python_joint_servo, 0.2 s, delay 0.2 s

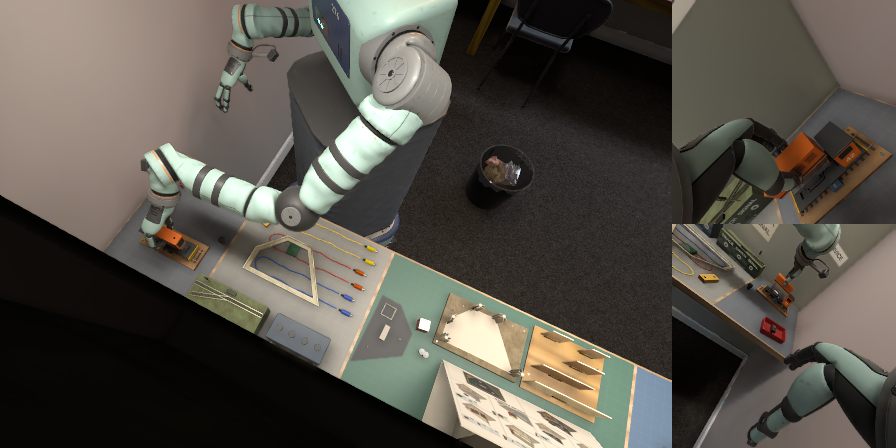R joints -18 15 -13 142 44 -94 20, 283 -182 123, 0 0 -100, 90 43 0, 81, tips 13 -10 103, 18 89 104, 3 90 105. L joints 48 18 -43 74 40 -111 121, 569 132 101, 0 0 -100, -76 -65 0, 23, tips 13 -22 104, 17 -57 105, 3 -58 105. Torso joints 272. Base. Camera 370 576 932, -21 -34 -92, -91 41 6
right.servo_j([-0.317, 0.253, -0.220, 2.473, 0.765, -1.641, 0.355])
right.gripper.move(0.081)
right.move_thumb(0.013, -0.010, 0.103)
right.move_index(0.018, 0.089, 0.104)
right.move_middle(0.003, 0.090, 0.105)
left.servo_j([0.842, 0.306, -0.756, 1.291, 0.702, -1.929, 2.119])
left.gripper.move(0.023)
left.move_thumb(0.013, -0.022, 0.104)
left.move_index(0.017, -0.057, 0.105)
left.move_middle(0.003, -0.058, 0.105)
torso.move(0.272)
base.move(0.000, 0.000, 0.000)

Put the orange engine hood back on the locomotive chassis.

left.servo_j([0.836, 0.294, -0.790, 1.228, 0.657, -1.843, 2.108])
left.gripper.move(0.008)
left.move_thumb(0.014, -0.037, 0.100)
left.move_index(0.017, -0.048, 0.102)
left.move_middle(0.003, -0.052, 0.103)
